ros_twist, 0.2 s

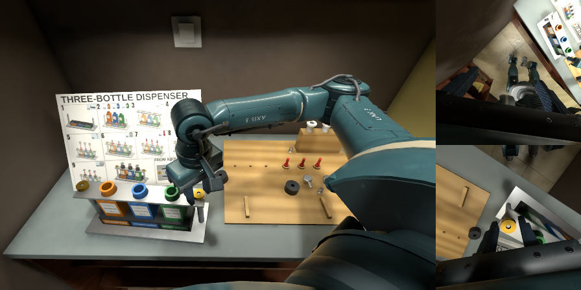R 357 -176 140, 1 0 -100, -11 99 0, 37. L 331 253 542, 0 0 -100, 0 -100 0, 110. Base. Head -35 41. Camera 98 -48 544, 61 -43 -66, -58 -82 0

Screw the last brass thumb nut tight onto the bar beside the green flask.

right_twist: {linear: {x: 0.000, y: -0.001, z: -0.002}, angular: {x: 0.00, y: 0.01, z: 2.19}}
right_gripper: {position: 0.037}
left_twist: {linear: {x: 0.000, y: 0.000, z: 0.000}, angular: {x: 0.00, y: 0.00, z: 0.00}}
left_gripper: {position: 0.110}
cmd_vel: {linear: {x: 0.000, y: 0.000}, angular: {z: 0.00}}
head: {pan: 0.00, tilt: 0.00}
